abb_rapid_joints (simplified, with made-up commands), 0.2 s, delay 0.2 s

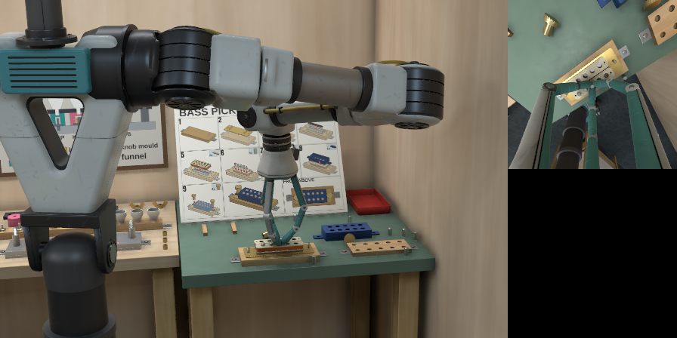R joints 64 70 -85 130 69 -81 -158, 422 -303 47, 1 -1 -100, -77 -63 0, 4, tips 0 -9 199, 8 4 198, -7 4 198. Torso joints 439. Base. Camera -1154 -473 653, 95 13 -27, 13 -99 -3
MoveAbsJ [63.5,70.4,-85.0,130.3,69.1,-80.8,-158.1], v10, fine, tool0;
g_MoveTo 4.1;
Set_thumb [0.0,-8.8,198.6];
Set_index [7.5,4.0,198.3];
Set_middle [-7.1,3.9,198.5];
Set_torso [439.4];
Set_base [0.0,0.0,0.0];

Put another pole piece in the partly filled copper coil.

g_MoveTo 8.7;
Set_thumb [0.0,-11.6,198.9];
Set_index [9.6,5.7,198.6];
Set_middle [-9.1,5.4,198.8];
Set_base [0.0,0.1,0.0];
